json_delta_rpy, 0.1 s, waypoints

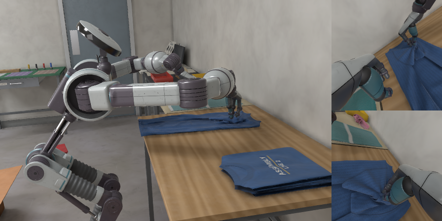R 855 -44 53, -4 -2 -100, 81 58 -4, 0, tips 21 47 154, 29 64 155, 4 59 153. L 690 186 119, -1 -1 -100, -100 8 1, 31, tips 21 -33 153, 30 -83 154, 6 -84 154. Base. Camera 163 -1666 608, 18 94 -28, 98 -20 -5

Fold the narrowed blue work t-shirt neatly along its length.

{"right": {"position": {"x": 5.5, "y": 11.9, "z": 14.2}, "thumb": {"thumb_x": 5.1, "thumb_y": 39.3, "thumb_z": -17.9}, "index": {"index_x": -1.1, "index_y": -27.5, "index_z": -12.9}, "middle": {"middle_x": 2.2, "middle_y": -8.5, "middle_z": -4.7}}, "left": {"position": {"x": -0.5, "y": -0.9, "z": -0.3}, "thumb": {"thumb_x": -0.1, "thumb_y": -0.1, "thumb_z": 0.0}, "middle": {"middle_x": -0.5, "middle_y": 0.2, "middle_z": 0.3}}, "base": {"forward": -0.9, "left": 0.0, "turn_left": 0.0}}
